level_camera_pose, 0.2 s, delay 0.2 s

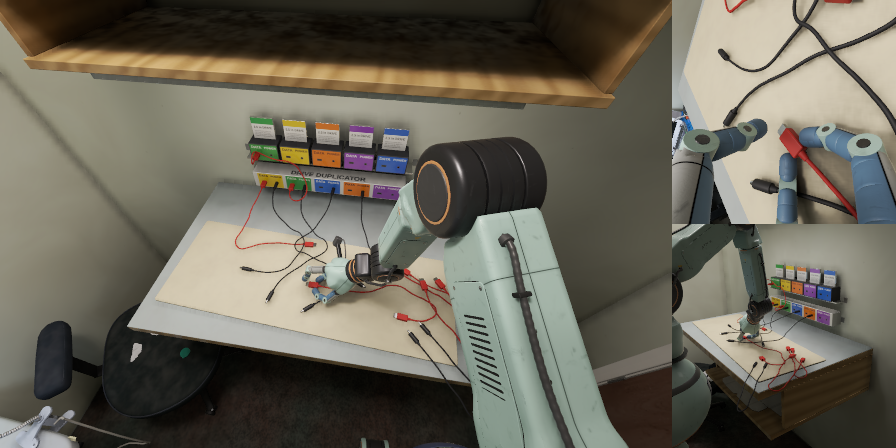R -64 707 378, -71 68 16, 67 73 -13, 32, tips 0 -27 147, 16 16 143, -17 15 143. Base. Head 8 50. Camera 1555, 0 77 64, 100 0 0
R484677345429568516567573487032t500500500i500500500m500500500 B500500500 E500500

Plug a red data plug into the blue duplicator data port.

R484677345429568516567573487042i509502506m490502506
